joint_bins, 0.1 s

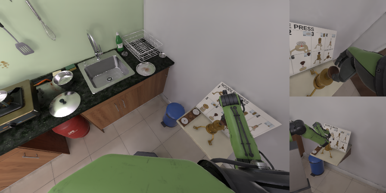R joints 5 37 95 -109 101, 388 -486 282, -1 -2 -100, -29 -96 2, 31, tips 15 23 125, 24 69 126, 7 69 126, -10 40 66. Torso joints 938. Base. Camera 119 5 919, 53 4 -84, 7 -100 0

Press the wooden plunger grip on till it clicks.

128 128 128 129 128 46 128 128 128 128 128 128 128 128 128 128 128 128 128 128 128 128
